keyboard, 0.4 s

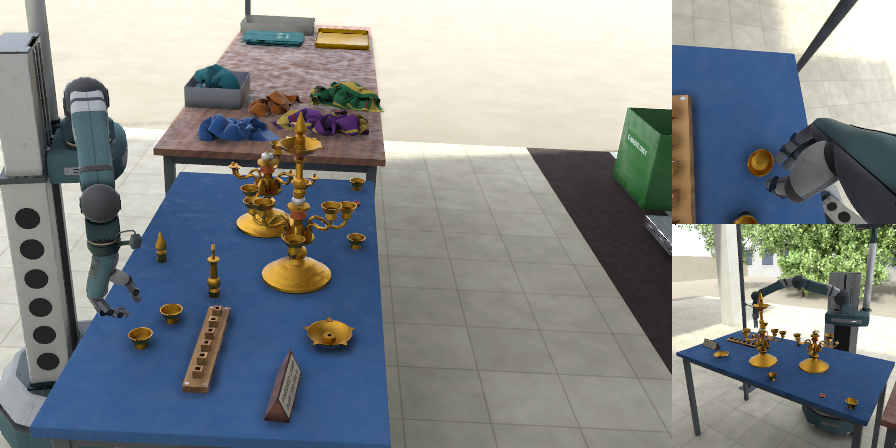R -396 826 1335, 47 80 38, -63 61 -48, 22, tips 15 29 125, 21 65 125, 4 65 125. Base. Camera 931, 2 42 91, 100 -4 0

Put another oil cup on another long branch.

> a5 f29 s15 q1
